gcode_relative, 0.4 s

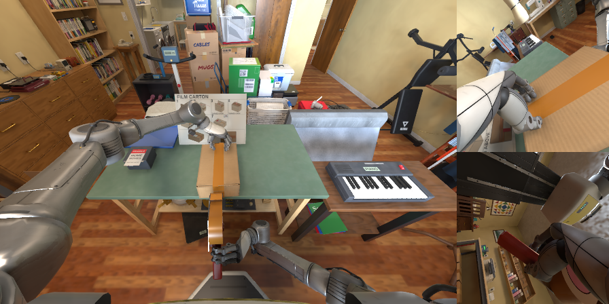R 259 49 782, -9 99 -4, -67 -3 75, 16, tips 15 31 134, 26 63 135, 6 62 136, -11 61 130. L 693 45 920, -1 -1 -100, -4 100 -1, 43, tips 14 -23 133, 25 -83 135, 7 -82 135, -11 -84 131. Base. Head 0 46. Camera 134 -1 1467, 70 0 -72, 0 -100 0

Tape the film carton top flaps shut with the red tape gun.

T1 G91 G1 X23.8 Y0.7 Z-16.5 A-0.5 B8.9 C0.1 S0.8
T1 M100 (index) -0.1 -1.7 -1.1
T1 M100 (ring) 0.4 0.0 0.0
T2 G91 G1 X0.0 Y0.0 Z0.0 A0.0 B0.0 C0.0 S47.8
